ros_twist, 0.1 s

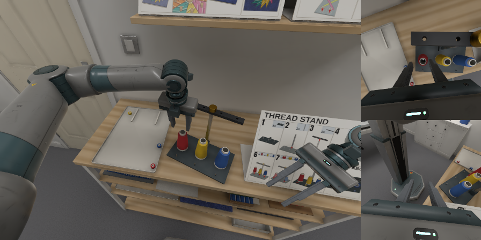R 331 -270 146, -35 69 -64, 89 45 0, 49. L 562 50 162, 20 -4 -98, -24 -97 -1, 54. Base. Head 6 45. Camera 136 6 627, 70 7 -71, 10 -99 0

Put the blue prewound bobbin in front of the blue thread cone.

right_twist: {linear: {x: 0.001, y: 0.003, z: 0.001}, angular: {x: 0.00, y: 0.00, z: 0.00}}
right_gripper: {position: 0.049}
left_twist: {linear: {x: -0.005, y: 0.068, z: -0.030}, angular: {x: 0.05, y: 0.09, z: -0.66}}
left_gripper: {position: 0.051}
cmd_vel: {linear: {x: 0.000, y: 0.000}, angular: {z: 0.00}}
head: {pan: 0.00, tilt: 0.00}
